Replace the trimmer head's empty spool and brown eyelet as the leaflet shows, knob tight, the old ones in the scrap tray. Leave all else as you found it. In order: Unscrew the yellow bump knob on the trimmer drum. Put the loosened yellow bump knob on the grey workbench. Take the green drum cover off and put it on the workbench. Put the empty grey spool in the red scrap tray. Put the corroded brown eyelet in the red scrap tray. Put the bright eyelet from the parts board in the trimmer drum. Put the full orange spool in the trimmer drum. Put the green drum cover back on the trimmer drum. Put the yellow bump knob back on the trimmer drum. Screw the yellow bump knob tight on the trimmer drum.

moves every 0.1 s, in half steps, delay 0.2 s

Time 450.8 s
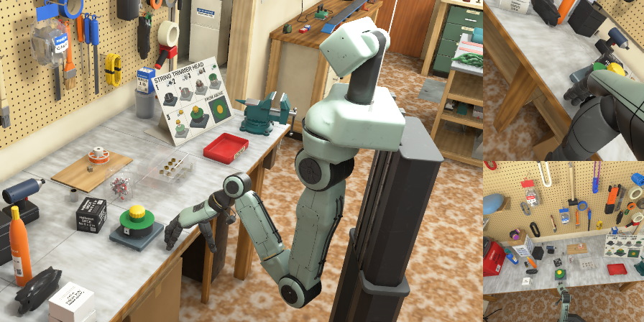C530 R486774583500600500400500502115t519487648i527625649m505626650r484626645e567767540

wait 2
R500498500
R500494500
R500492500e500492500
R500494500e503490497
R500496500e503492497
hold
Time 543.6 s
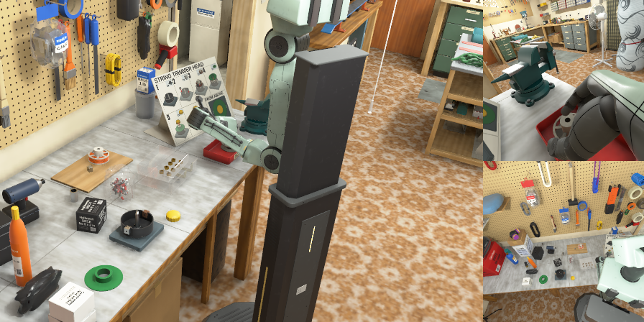C530 R503757755488569572598498518027t520524649i520588650m508552589r487548579e554732663

R427460465493462498500t499500500i500499500m500501500r500499500
R430462462492462496500t500504500i500496500m500500499r500500499
R435466458494462496500t500499501i499501501m500500502r500500501
R438468455495462498500t500502500i500498500m500500501
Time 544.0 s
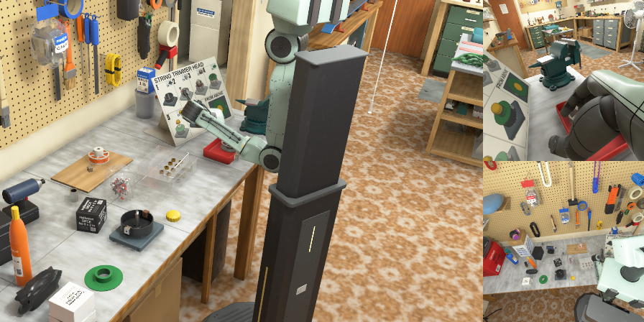C530 R485748748472573562590497544023t520527648i520586650m508552588r487548579e552732665

R442468453495464498500t499499500i499500500
R444468452494464496500t500501500i500499500
R448472451496462495500i500499500
R451474448497462497500t500501500i500498500
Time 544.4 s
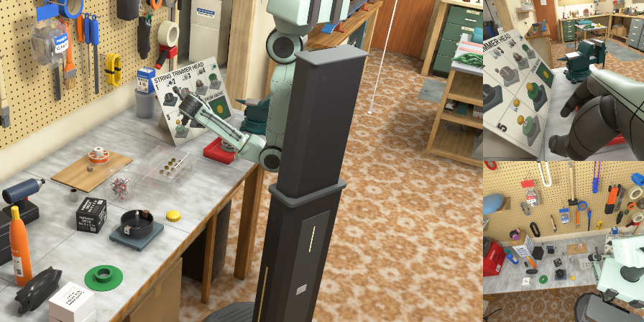C530 R471741737459576549574497567022t519528649i520585650m508552589r487549579e552732666

R453474447497462497500t500503499i500496499
R455474446496462495500t500507499i500493499m500500497r500500498
R457478448496464495500t500501500i500499500m500500501r500500501
R459480447497464497500t500503500i500496500m500500499r500500499
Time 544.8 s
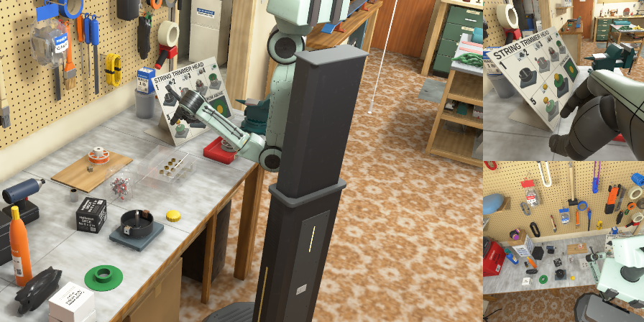C530 R459735725450579534553496585018t520530648i520582650m508552589r487549579e551732666

R463480446499462496500t500498501i500501501m500500502r500500501
R465482445499462496500t500502500i500497500m500501500
R467482444499464496500t500499500i500501500m500500501
R467484444499464496500i500499500
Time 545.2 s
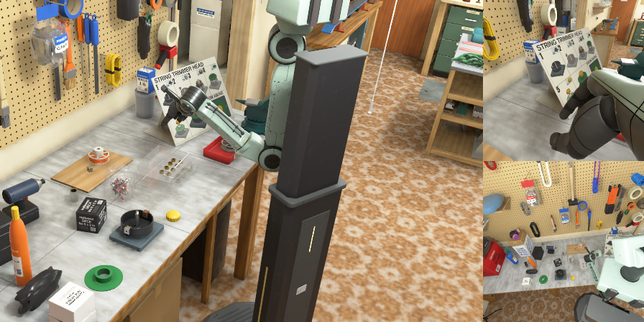C530 R450730712446582518527496596015t520532649i520580650m508552589r487549579e550732667

R469486445499462496500t499500500m500500501
R473490444499462496500t500501500
R475490445500462496500t500503500i500497499
R477490444500464496500t500501500i500499500
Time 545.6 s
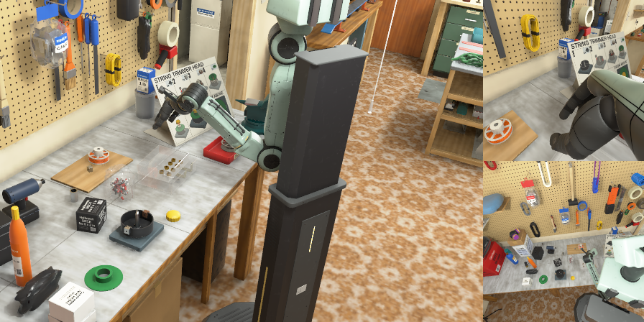C530 R443727699446584503499496600014t519532648i520580650m508552589r487549579e548732667

R477492444500464496500
R478494446500462496500
R481496447499462496500
R482496447499464498500
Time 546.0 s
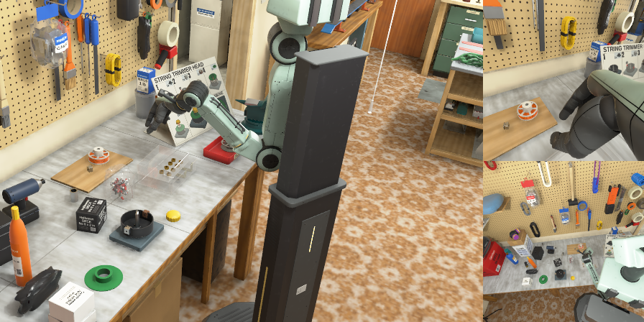C530 R438725686450586489471495596013t519534648i521579650m508552589r487549579e547732667

R485496448501464497500
R488498451501466497500
R493500470500478500500
R497500491
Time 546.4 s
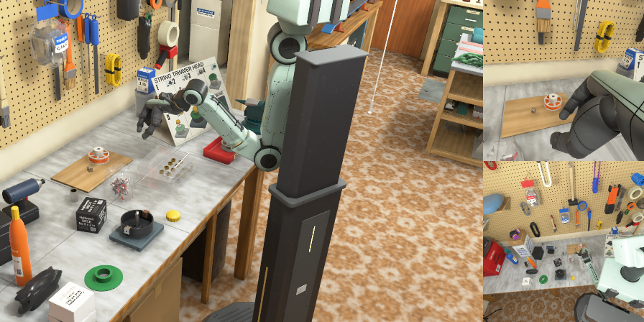C530 R434724674458588477446496584013t519534648i521579650m508552589r487549579e545732667

hold
hold
R497502480501484497500
R492504456503468497500
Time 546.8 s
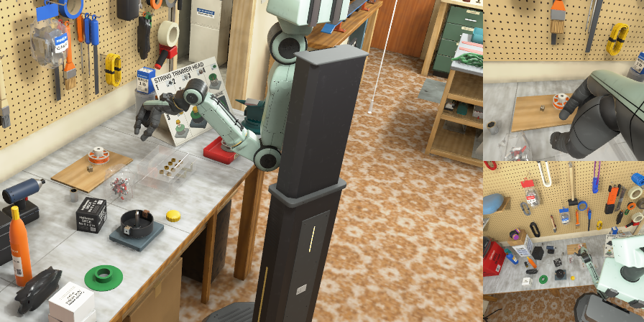C530 R433724672459588474441496580013t519534648i521579650m508552589r487549579e545732667

R489504448501464497500
R490504450501464497500
R493506452502464499500
R495508453502464499500
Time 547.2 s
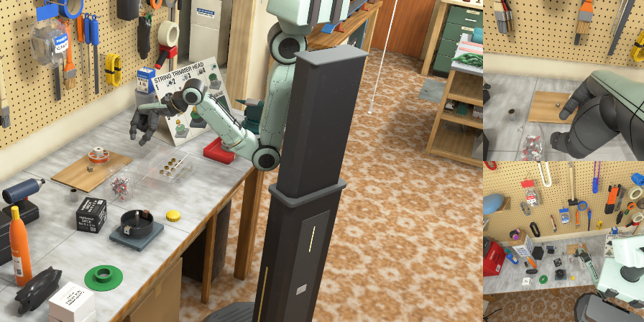C530 R432725662467589468424496565013t519534648i521579650m508552589r487549579e543732667

R498510454502462499500
R498510454502462499500
R499512456502464499500
R499514458502464499500
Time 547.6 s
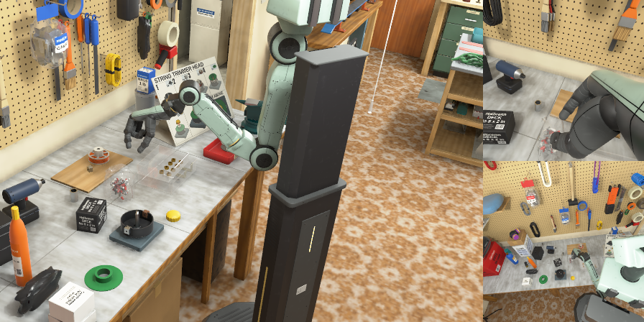C530 R431727651478590462409495541013t519534648i521579650m508552589r487549579e541732667

R501514457502464499500
R502516459502464499500
R504518460502462499500
R505518462502462499500
